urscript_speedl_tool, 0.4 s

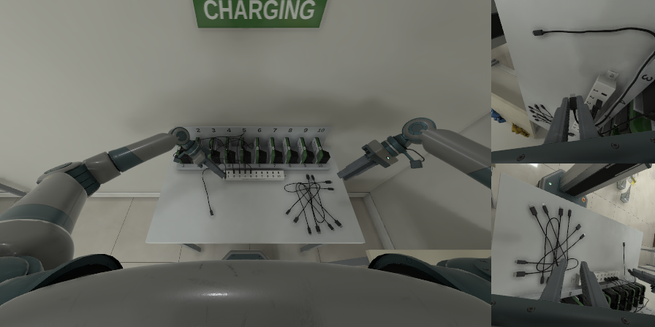R 397 583 331, -55 82 -15, -83 -56 0, 28. L -117 690 401, 59 78 -22, -30 46 83, 15. Base. Head 0 56. Camera 804, 0 83 56, 100 0 0

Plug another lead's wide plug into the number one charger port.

speedl(in_tool([0.000, 0.000, 0.000, 0.00, 0.00, 0.00]), a=5) # right
rq_move(200) # right
speedl(in_tool([-0.030, 0.095, 0.017, -0.28, -0.29, 0.93]), a=5) # left
rq_move(240) # left
set_base([0.000, 0.000, 0.000])
set_head([0.00, 0.00])
